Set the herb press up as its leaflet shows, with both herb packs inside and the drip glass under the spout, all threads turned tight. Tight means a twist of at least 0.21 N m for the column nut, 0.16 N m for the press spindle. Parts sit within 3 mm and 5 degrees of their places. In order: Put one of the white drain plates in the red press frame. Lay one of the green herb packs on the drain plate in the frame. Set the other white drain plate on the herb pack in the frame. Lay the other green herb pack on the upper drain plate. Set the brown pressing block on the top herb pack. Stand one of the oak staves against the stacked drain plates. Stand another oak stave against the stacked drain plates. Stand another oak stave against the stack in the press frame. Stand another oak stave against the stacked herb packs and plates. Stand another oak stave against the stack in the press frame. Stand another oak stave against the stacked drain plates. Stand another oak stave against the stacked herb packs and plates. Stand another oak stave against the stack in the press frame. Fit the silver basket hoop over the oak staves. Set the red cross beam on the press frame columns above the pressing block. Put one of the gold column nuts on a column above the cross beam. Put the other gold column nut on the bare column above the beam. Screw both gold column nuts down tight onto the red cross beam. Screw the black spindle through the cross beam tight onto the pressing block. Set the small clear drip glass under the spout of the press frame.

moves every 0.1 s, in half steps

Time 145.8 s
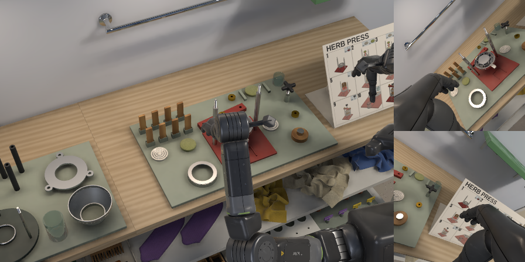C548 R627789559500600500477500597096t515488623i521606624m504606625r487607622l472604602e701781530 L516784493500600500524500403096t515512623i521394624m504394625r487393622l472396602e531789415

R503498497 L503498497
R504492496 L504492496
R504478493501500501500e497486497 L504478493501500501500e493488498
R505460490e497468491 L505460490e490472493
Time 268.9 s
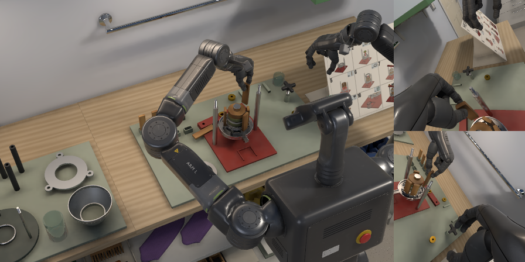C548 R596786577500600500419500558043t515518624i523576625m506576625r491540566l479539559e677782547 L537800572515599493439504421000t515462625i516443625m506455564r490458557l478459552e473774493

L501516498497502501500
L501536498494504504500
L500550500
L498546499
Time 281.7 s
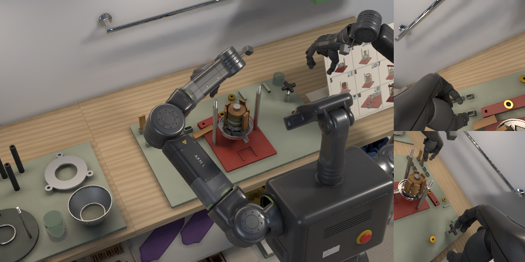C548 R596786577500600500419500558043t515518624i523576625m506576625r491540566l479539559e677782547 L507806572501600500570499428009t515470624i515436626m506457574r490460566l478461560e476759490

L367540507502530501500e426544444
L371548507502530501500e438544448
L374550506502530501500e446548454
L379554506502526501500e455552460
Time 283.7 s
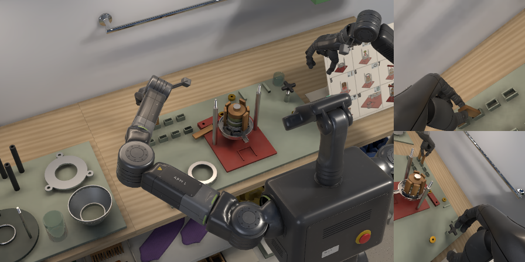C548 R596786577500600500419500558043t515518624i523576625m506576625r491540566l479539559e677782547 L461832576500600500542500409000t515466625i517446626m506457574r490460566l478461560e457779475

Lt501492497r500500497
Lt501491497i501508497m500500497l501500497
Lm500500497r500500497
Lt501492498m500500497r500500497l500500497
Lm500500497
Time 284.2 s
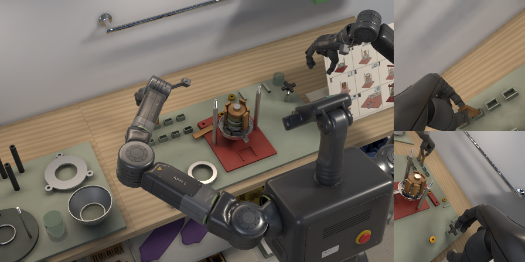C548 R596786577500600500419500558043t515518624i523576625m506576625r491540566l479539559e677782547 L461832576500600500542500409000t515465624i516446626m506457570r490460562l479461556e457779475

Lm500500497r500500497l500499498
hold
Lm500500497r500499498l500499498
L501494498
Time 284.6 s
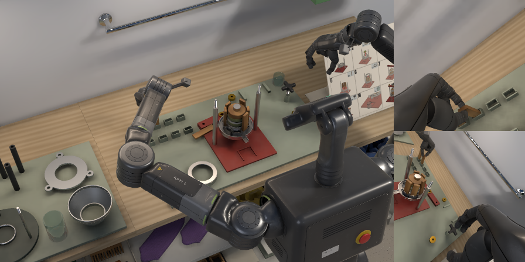C548 R596786577500600500419500558043t515518624i523576625m506576625r491540566l479539559e677782547 L461832576500600500542500409000t515465624i516446626m506456566r490459559l479460553e457779475

L501486498
L501472498m500499499r500499499l500499499
L502460496
L513444482500502500500
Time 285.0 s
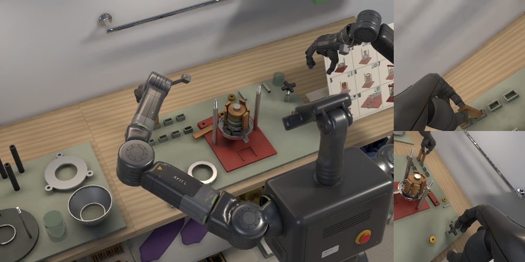C548 R596786577500600500419500558043t515518624i523576625m506576625r491540566l479539559e677782547 L461827575500600500542500409000t515465624i516446626m506456565r490458558l478459552e458778475

L535432457502506501500e489468466
L557430427502510501500e480464443
L577436403502512501500e476466432
L587446390500514500500e479472426
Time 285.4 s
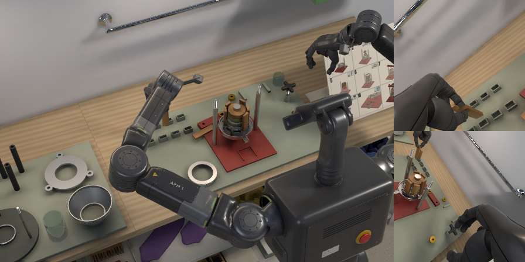C548 R596786577500600500419500558043t515518624i523576625m506576625r491540566l479539559e677782547 L471815564500600502537502407000t515465624i516446626m506456564r490458558l478459552e454771465

L593454387500514500500
L600458392500516500500
L609460400501518498500
L622458426501518498500e509466491
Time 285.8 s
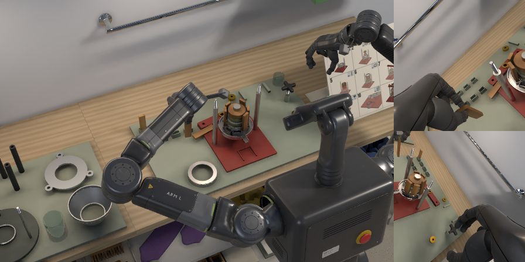C548 R596786577500600500419500558043t515518624i523576625m506576625r491540566l479539559e677782547 L493806541500600504526504403000t515465624i516446626m506456564r490458558l478459552e451768453

L631458459501518498500
L637464503500516500500
L633472545500516500500
L618494569500514500500e565466609
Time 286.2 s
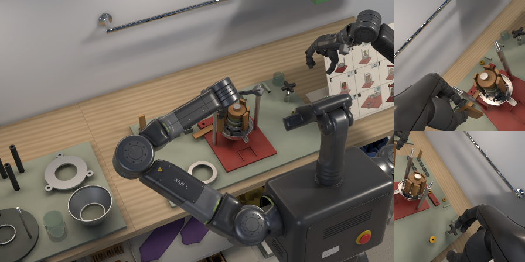C548 R595786577500600500419500558043t515518624i523576625m506576625r491540566l479539559e677782547 L515800542499600504517504401000t515465624i516446626m506456564r490458558l478459552e459759465

L596524570503512499500e560486595
L567550550503510499500
L537558526
L513548506503504499500
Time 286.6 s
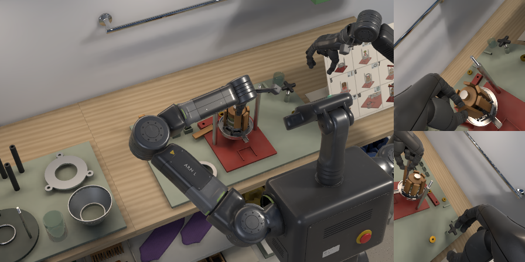C548 R596786577500600500419500558043t515518624i523576625m506576625r491540566l479539559e677782547 L530809553500600505510505401000t515465624i516446626m506456564r490458558l478459552e467759479

L501524498
hold
hold
hold
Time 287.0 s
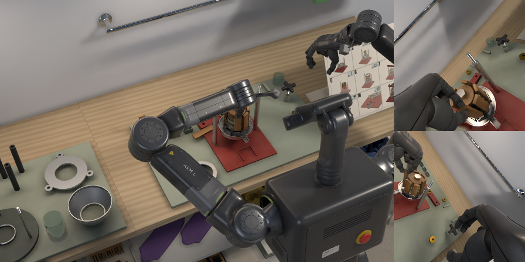C548 R596786577500600500419500558043t515518624i523576625m506576625r491540566l479539559e677782547 L530811553500600506509505401000t515465624i516446626m506456564r490458558l478459552e467761480

L498504499
L496508498
L496510498498500499500
L499510497
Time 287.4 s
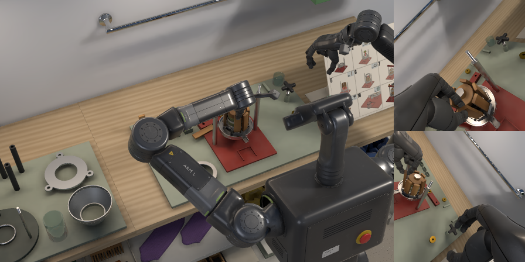C548 R596786577500600500419500558043t515518624i523576625m506576625r491540566l479539559e677782547 L530813553500600505509505401000t515465624i516446626m506456564r490458558l478459552e467762480

L499510497
L499508497
hold
hold
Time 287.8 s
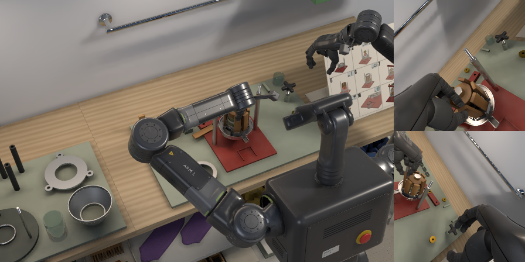C548 R596786577500600500419500558043t515518624i523576625m506576625r491540566l479539559e677782547 L530814553500600505509505401000t515465624i516446626m506456564r490458558l478459552e466763481

Lt501491497i501507498r499499500
hold
hold
Lt501496499i501504499
Lt500501500i500501500r501501500
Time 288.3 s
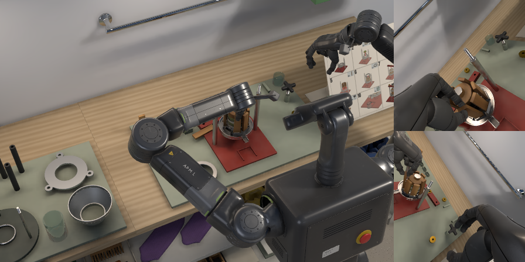C548 R596786577500600500419500558043t515518624i523576625m506576625r491540566l479539559e677782547 L530814553500600505509505401000t515465624i516445626m506456564r490458558l478459552e466763481

Lt500502500i500500499
Lt500502500i500499499
Lt500502500i500498499
Lt500502500i499496500
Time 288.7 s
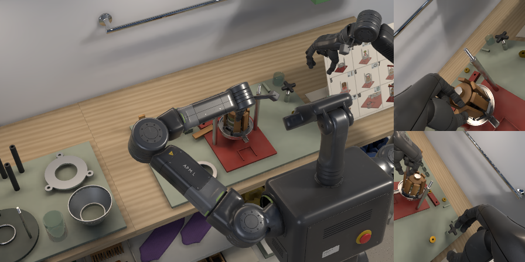C548 R596786577500600500419500558043t515518624i523576625m506576625r491540566l479539559e677782547 L530814553500600505509505401002t514467624i516445625m506455565r491458558l478459552e466763481

Lt501505500i499491500m500501503r500501502l500501502
Lt501503500i499493500m500502504r499500504l500500503
Lt500501500m500502505r499501503l500501503
Lt500499500m500502504
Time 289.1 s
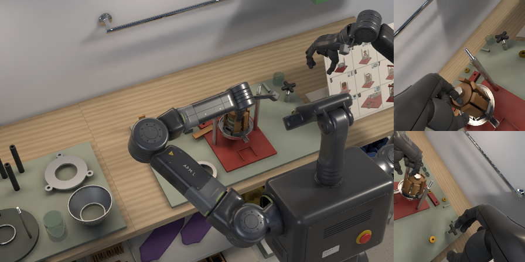C548 R596786577500600500419500558043t515518624i523576625m506576625r491540566l479539559e677782547 L530814553500600505509505401009t515471624i515437625m506458569r490459561l478460555e466763481

Lm500500502r500500502l501502503
Lm500500502r500500502l501501503
Lm500500502l501501503
L500498496m500500502r500500502
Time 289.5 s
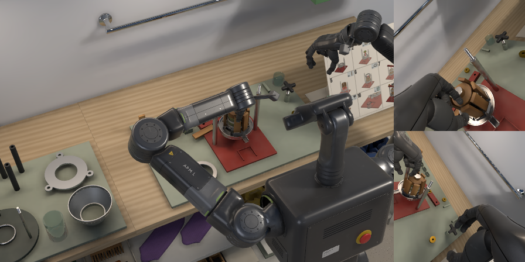C548 R596786577500600500419500558043t515518624i523576625m506576625r491540566l479539559e677782547 L530814553500600505509505401008t515470624i515436625m506458572r490459563l479461558e466763481

L500496496m500499502r500500502l500500502
Lr500500502
L498480499r500500502
L496456500m500499501
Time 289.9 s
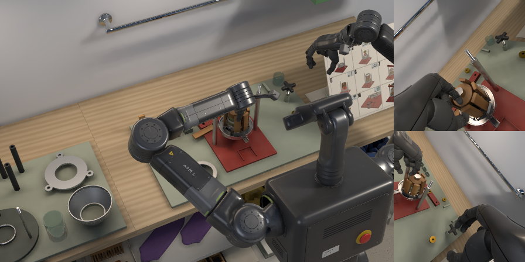C548 R596786577500600500419500558043t515518624i523576625m506576625r491540566l479539559e677782547 L530812553500600505509505401008t515470624i515436625m507457573r490460566l478461560e466762481

L487436514500496500500
L472434531500494500500e511474496
L452454557500492500500e509488504
L429486580498488499500e509506515
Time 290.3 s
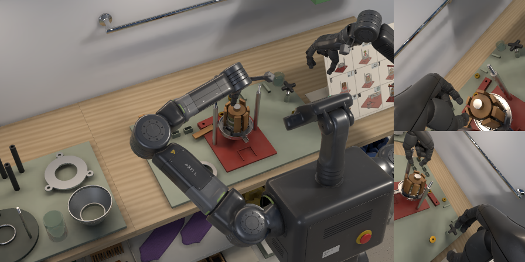C548 R596786577500600500419500558043t515518624i523576625m506576625r491540566l479539559e677782547 L525802559500600505512505401009t515470624i515436625m507457574r490460566l478461560e468758480

L406516585498486499500
L391532571498484499500
L377536547500484500500
L368538524500484500500
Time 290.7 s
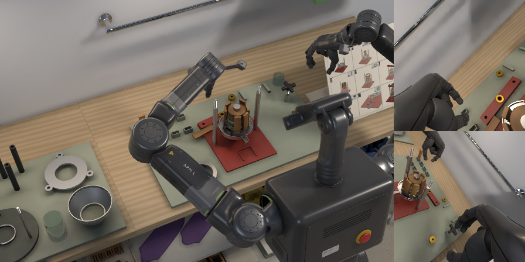C548 R596786577500600500418500558043t515518624i523576625m506576625r491540566l479539559e677782547 L502808574500600502524502403009t515470624i515436625m507457574r490460566l478461560e467764482

L365540507500484500500e466530469
L364538495499482502500
L364538489499484502500
L366540485497484501500
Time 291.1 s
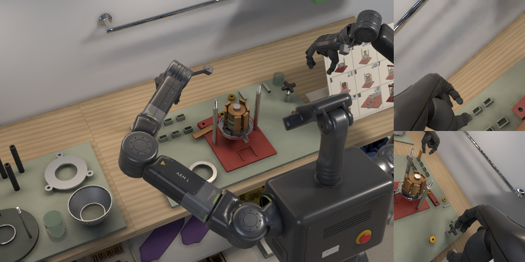C548 R596786577500600500419500558043t515518624i523576625m506576625r491540566l479539559e677782547 L479815574500600501533501406009t515470624i515436625m507457574r490460566l478461560e460770475

L370542482498486499500e475528469
L376542483500488500500
L397540484500490500500
L431538488
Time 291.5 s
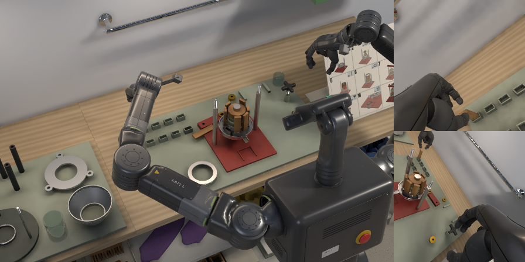C548 R595786577500600500419500558043t515518624i523576625m506576625r491540566l479539559e677782547 L453824571501600500541500409009t515470624i515436625m507457574r490460566l478461560e455776470

L466526493
L487512499
L498502499
hold
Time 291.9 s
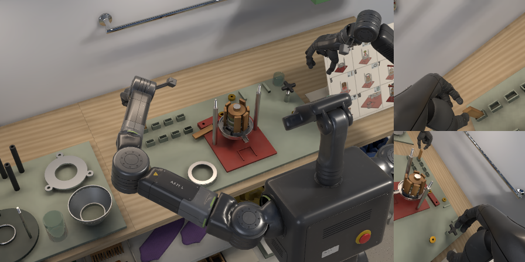C548 R596786577500600500419500558043t515518624i523576625m506576625r491540566l479539559e677782547 L450827571500600500542500409009t515470624i515436625m507457574r490460566l478461560e455778469

hold
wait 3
L503496499
hold
hold
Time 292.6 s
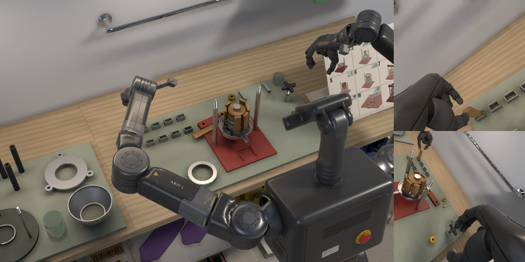C548 R595786577500600500419500558043t515518624i523576625m506576625r491540566l479539559e677782547 L451827571500600500542500409009t515470624i515436625m507457574r490460566l478461560e455778469

L501498498500498500500
hold
Lt500497500i500503500
L499508497t500495500i501505500
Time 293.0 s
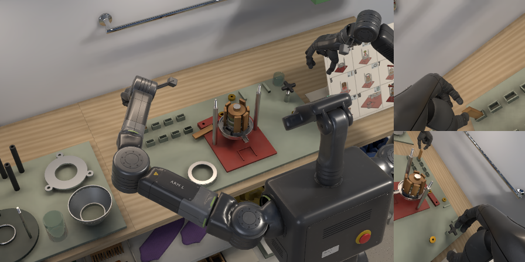C548 R595786577500600500419500558043t515518624i523576625m506576625r491540566l479539559e677782547 L451827571500600500542500409008t515469624i515437625m507457574r490460566l478461560e455778469

L500520496
L500524496t500496500i501505500
L501518498t500496500i500505500
L501510498t500496500i500505500
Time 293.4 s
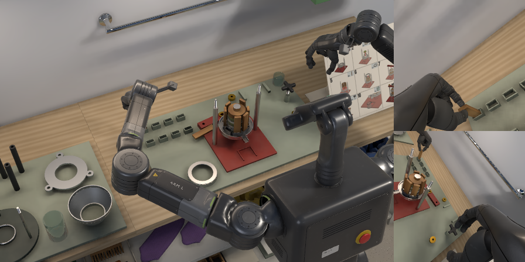C548 R595786577500600500419500558043t515518624i523576625m506576625r491540566l479539559e677782547 L451831571500600500542500409000t515464624i516443626m507457574r490460566l478461560e454780469

Lt500499500i500502500
Lt500495498i501505498m500500499r500500499l500500499
Lt500493497i501507497m500500497r500500497l501500497
hold
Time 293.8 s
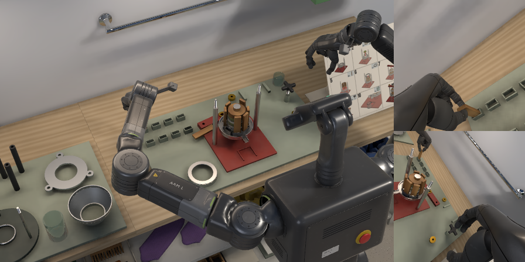C548 R595786577500600500419500558043t515518624i523576625m506576625r491540566l479539559e677782547 L451832571500600500542500409000t515463624i516444625m507456572r490460564l479461558e454780469

Lt501492498i501508498m500500497r500500497l501499497
Lm500500497r500500497l501500497
Lm500500497l500500498
Lm500500497r500500497l500500498
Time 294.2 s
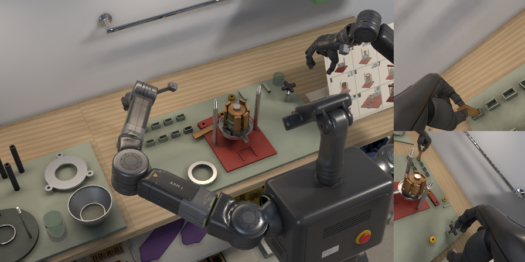C548 R596786577500600500419500558043t515518624i523576625m506576625r491540566l479539559e677782547 L451832571500600500542500409000t515463624i516445626m507456568r490460561l479461555e454780469

hold
Lm500500497r500499498l500499498
L501492498
L501484498
L501472498m500499499r500499499l500499499
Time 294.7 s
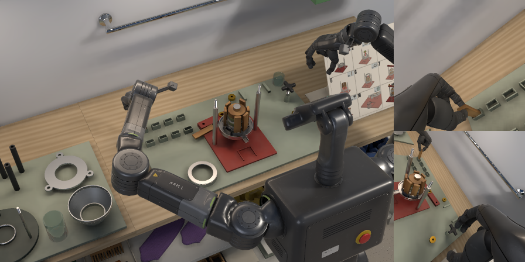C548 R595786577500600500419500558043t515518624i523576625m506576625r491540566l479539559e677782547 L451831571500600500542500409000t515463624i516445626m507456566r490459559l478460553e454780469

L501460498500502500500
L513448482500506500500e498474481
L533436451500514500500
L554432419502524501500
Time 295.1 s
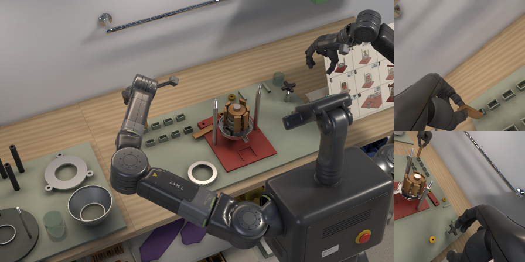C548 R595786577500600500419500558043t515518624i523576625m506576625r491540566l479539559e677782547 L453822567500600500539500408000t515463624i516445626m507455565r490458558l478459552e453776465

L572440394502534501500
L582450383503540499500e473496400
Re500498500 L587458377501544498500e480500399
L591462381501546498500e487504408
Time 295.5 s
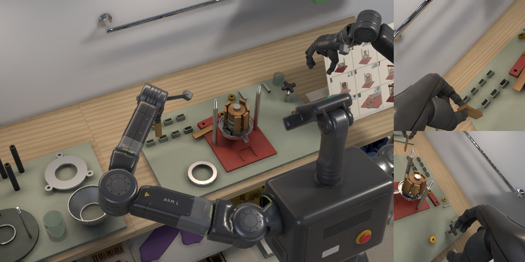C548 R595786577500600500419500558043t515518624i523576625m506576625r491540566l479539559e677782547 L466813549500600502519502402000t515463624i516445626m507455565r490458558l478459552e448774446

L598466386499548497500e491510419
L609462407501548498500e497502448
L618460433501548498500e502490486
L624462478501548498500e507478534
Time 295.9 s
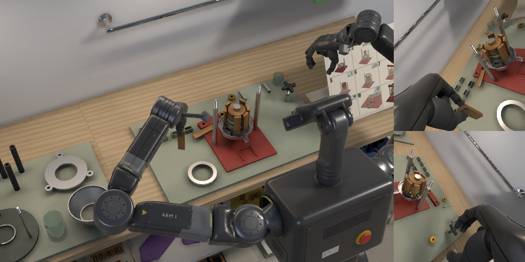C548 R595786577500600500419500558043t515518624i523576625m506576625r491540566l479539559e677782547 L488805528501600504484504401000t515463624i516445626m507455565r490458558l478459552e448775435

L623466530499548497500e515464584
L614474574499546497500
L604482605501544498500
L591504609503540499500
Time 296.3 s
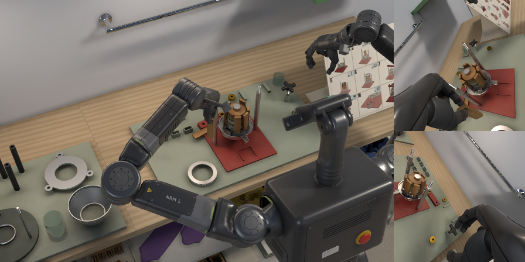C548 R595786577500600500419500558043t515518624i523576625m506576625r491540566l479539559e677782547 L510800539502600503454503411000t515463624i516445626m507455565r490458558l478459552e452768455

L579530602503534499500e544504621
L558550575503526499500
L532558541503518499500
L511548514503510499500
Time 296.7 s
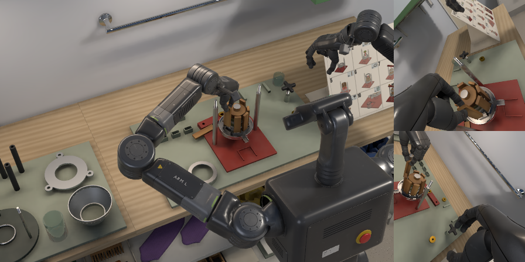C548 R596786577500600500419500558043t515518624i523576625m506576625r491540566l479539559e677782547 L523808555503600503438504422000t515463624i516445626m507455565r490458558l478459552e459771474

L499526502
hold
L499498497
hold
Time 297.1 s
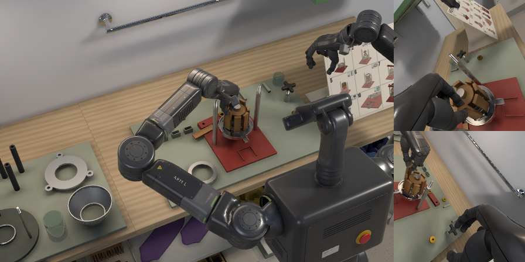C548 R596786577500600500419500558043t515518624i523576625m506576625r491540566l479539559e677782547 L523811556503600503437505423000t515463624i516445626m507455565r490458558l478459552e458773474

L501498498503500499500
L499498497506500496500
L498498495510500493500
L495502496507500494500
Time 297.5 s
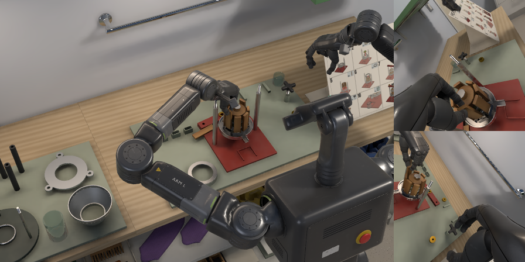C548 R596786577500600500419500558043t515518624i523576625m506576625r491540566l479539559e677782547 L523811556506600507437510423000t515463624i516445626m507455565r490458558l478459552e457774473

L497508497
L501512498501500498500
L501510498
L501508498
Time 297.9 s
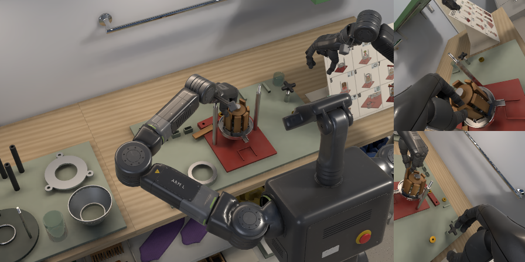C548 R596786577500600500419500558043t515518624i523576625m506576625r491540566l479539559e677782547 L523813556507599508437511423000t515463624i516445626m507455565r490458558l478459552e457776472

L499504497
L499502497
hold
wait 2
Lt501496499i501504499
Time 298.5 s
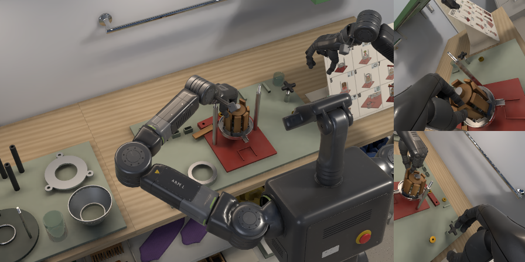C548 R596786577500600500419500558043t515518624i523576625m506576625r491540566l479539559e677782547 L523814556507599508437511423000t515463624i516445626m507455565r490458558l478459552e456776472

Lt500501500i500501500
Li500499500
Lt500502500i500499500
Lt500502500i500498500
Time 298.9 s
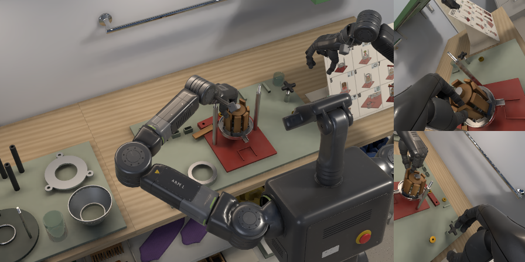C548 R596786577500600500419500558043t515518624i523576625m506576625r491540566l479539559e677782547 L523814556507599508437511423001t515465625i516443626m507455565r490458558l478459552e456776472

Lt500503500i499497500
Lt500505500i499493499m500501503r500500502l500501502
Lm500501505l500501504
Lt500502500m500499504r500503504l500501503
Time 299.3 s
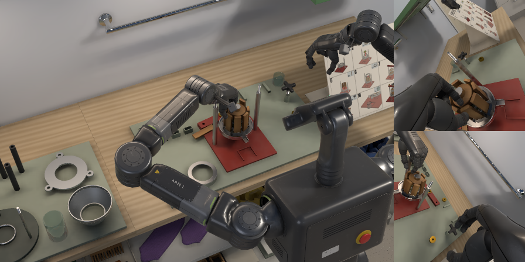C548 R596786577500600500419500558043t515518624i523576625m506576625r491540566l479539559e677782547 L523814556507599508437511423007t515469625i515439626m507456567r490458559l478460553e456776472

Lm499499504r500503504
Ll500500502
Lr500500502l500500503
L499498497i500501500m500500502l501500502
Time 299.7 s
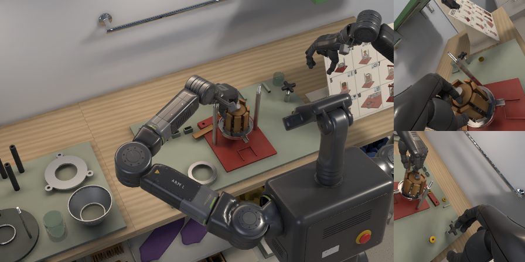C548 R596786577500600500419500558043t515518624i523576625m506576625r491540566l479539559e677782547 L523814556507599508437511423010t515470625i515436625m506455571r490461563l478460557e456776472

Lr500499502l501500502
hold
L499496497m500501501
L499492497r500499501l500501501
